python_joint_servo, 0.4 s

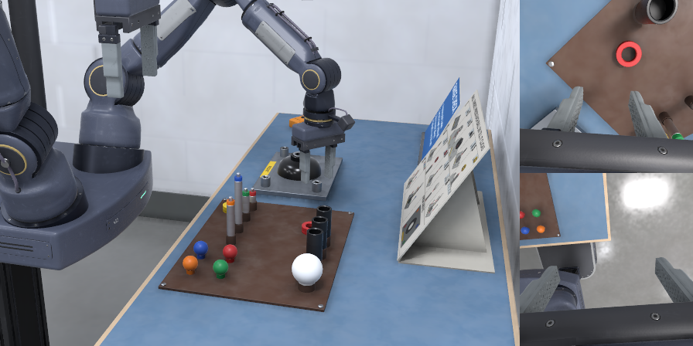R joints -6 1 -11 70 -21 105 -11, 366 -376 1228, 0 0 -100, 0 -100 0, 110. L joints -1 45 5 84 -29 56 -23, 542 179 883, 0 0 -100, -71 -71 0, 52. Torso joints 501. Base. Camera 774 -1291 1482, -22 90 -37, 97 24 1
right.servo_j([-0.101, 0.026, -0.192, 1.225, -0.358, 1.840, -0.196])
right.gripper.move(0.110)
left.servo_j([-0.022, 0.782, 0.094, 1.468, -0.506, 0.985, -0.393])
left.gripper.move(0.052)
torso.move(0.501)
base.move(0.000, 0.000, 0.000)

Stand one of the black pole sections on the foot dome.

left.servo_j([-0.171, 0.927, 0.117, 1.277, -0.498, 1.079, -0.326])
